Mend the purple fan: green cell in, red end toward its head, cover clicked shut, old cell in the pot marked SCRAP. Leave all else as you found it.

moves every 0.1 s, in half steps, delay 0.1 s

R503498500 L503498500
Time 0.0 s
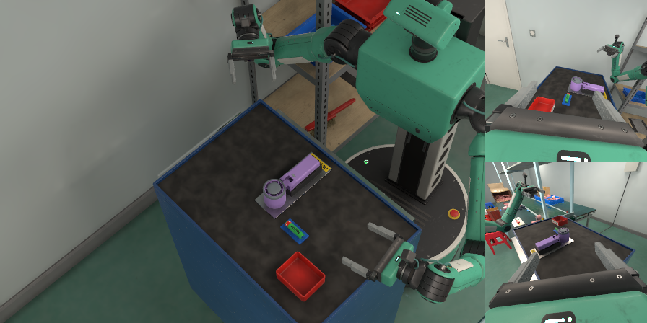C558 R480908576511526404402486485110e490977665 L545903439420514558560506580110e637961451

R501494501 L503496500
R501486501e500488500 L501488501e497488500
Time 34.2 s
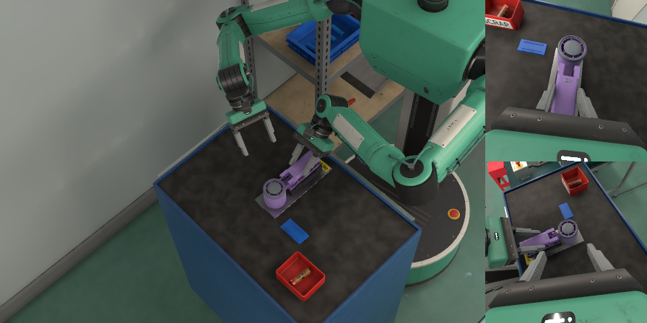C558 R483918522529578445412500453081e466912638 L511941518454578457432500573043e583873465

L504504501507500507500
L504512501513500513500
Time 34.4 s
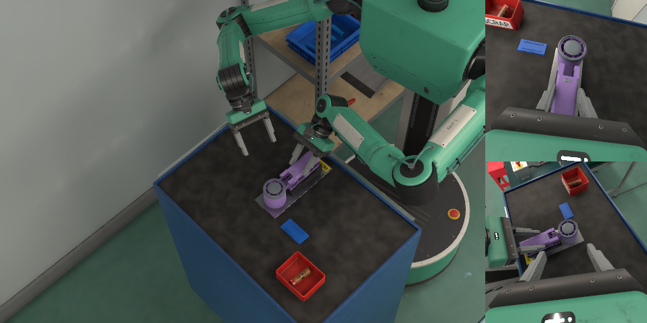C558 R483918523529578445412500453081e466912638 L511941518454578457432500573043e583873465

L506514500513500513500
L506512500509500508500
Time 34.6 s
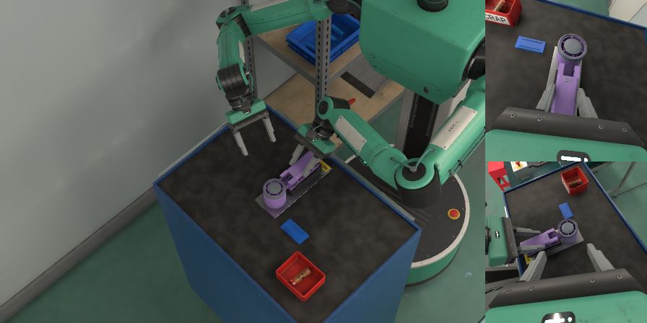C558 R483918523529578445412500453081e466912638 L511943518450577460432494573043e585876464

L503506503504500504500
L499502504
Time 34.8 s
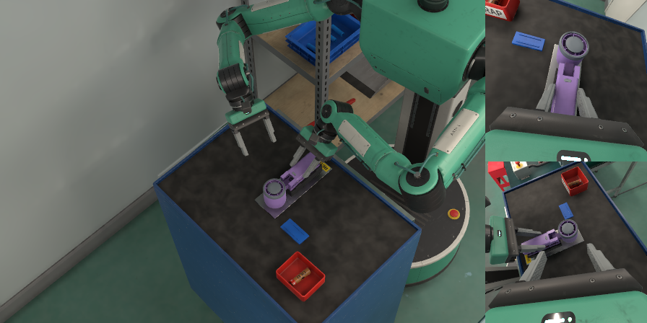C558 R483918522529578445412500453081e466912638 L512944518448577463432489573043e587878462

L499504504494500494500
L501508501487500487500
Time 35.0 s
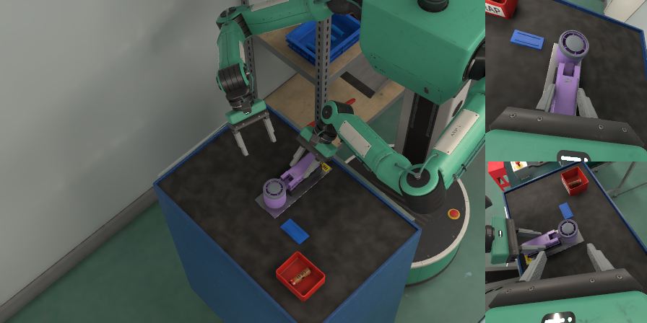C558 R483918523529578445412500453081e466912638 L511945518447577464432488572043e587878462

L504512501487500487500
L504516499491500492500
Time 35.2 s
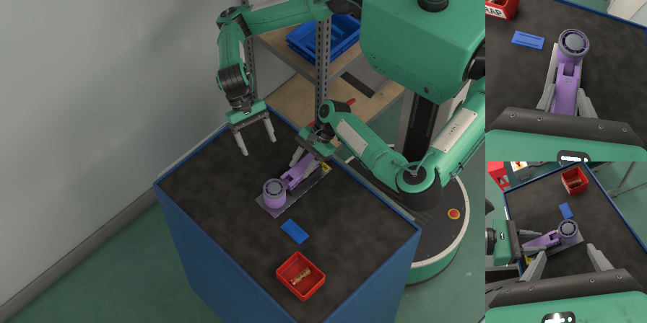C558 R483918523529578445412500453081e466912638 L511946518451577460432494573043e585878465

L503518500e492504509
L503526500e497506503
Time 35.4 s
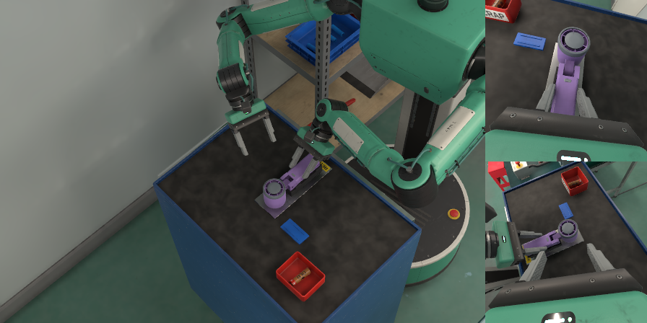C558 R483918523529578445412500453081e466912638 L511947518453577457431499573043e583878466

Le499514504
L503524500
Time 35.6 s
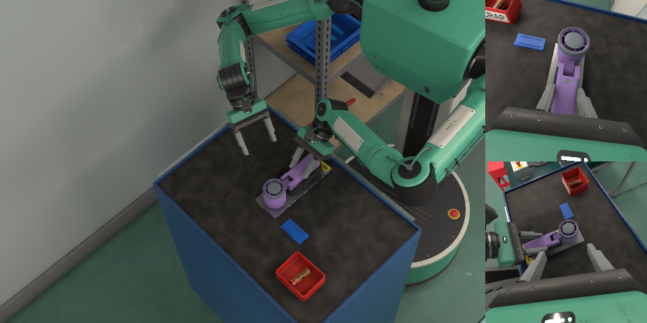C558 R484917523529578445412500453081e466911638 L511947518453577456431499573043e582877467

hold
hold
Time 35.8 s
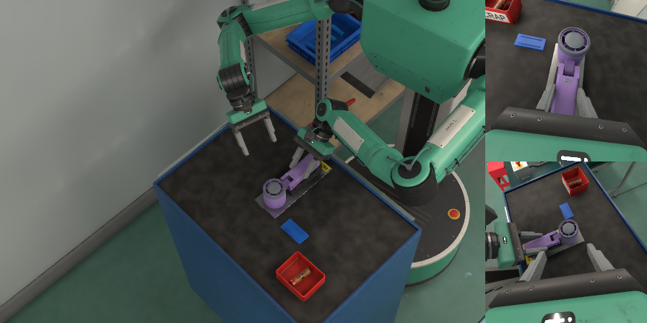C558 R483918523529578445412500453081e466911638 L511947518453576456431500573043e582877467

L503512500
L503502500
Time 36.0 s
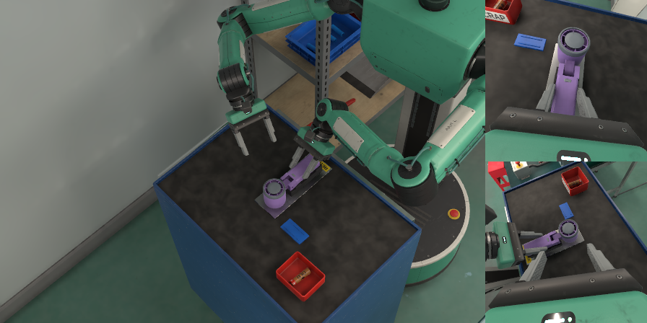C558 R483918523529578445412500453081e466912638 L511947518453577456431500573043e582877467

L503500500
L503498500501500499532
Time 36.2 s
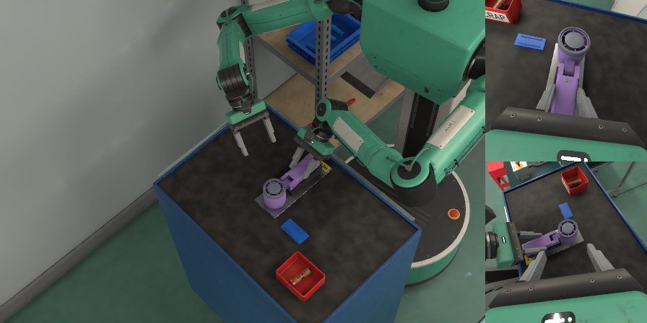C558 R483918523529578445412500453081e466912638 L511947518453577456431500573043e582877466

hold
hold
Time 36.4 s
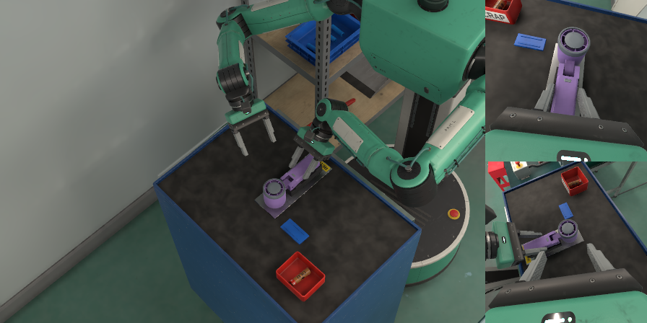C558 R483918523529578445412500453081e466912638 L511947518453577456432500573057e582877466

L504500501501500499500
L504498501
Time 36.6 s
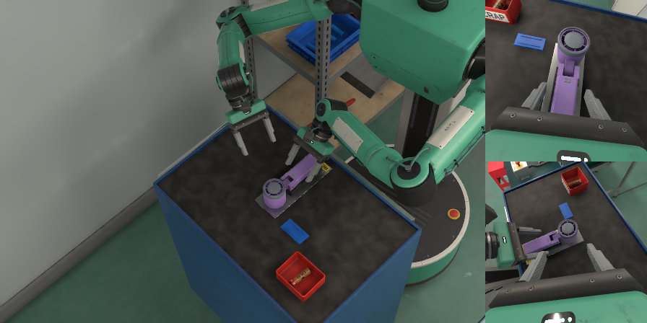C558 R483918523529578445412500453081e466911638 L511947518454577457432500573075e582877466

L503488500
L503474500
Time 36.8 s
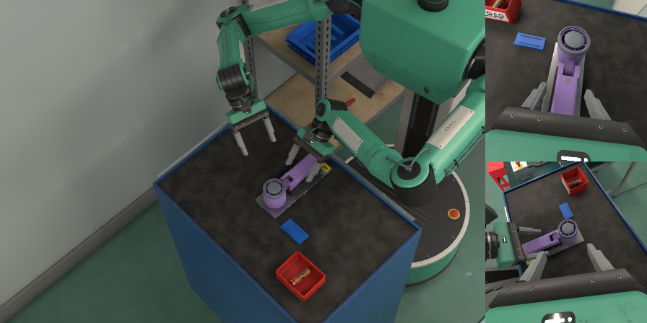C558 R483918523529578445412500453081e466911638 L511947518454578457432500573075e582877466

L504452501
L507434504e503458492
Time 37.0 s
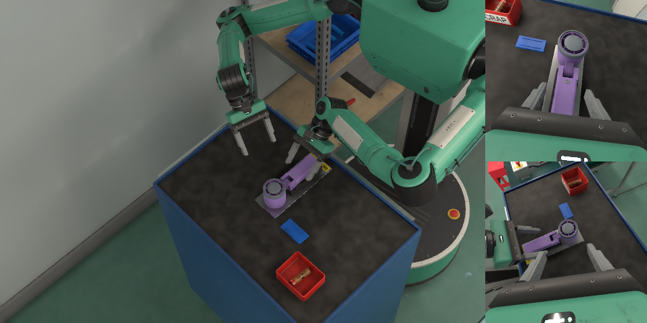C558 R483918523529578445412500453081e466911638 L511944518454578457432500573075e583876466

L514420508
L518414515
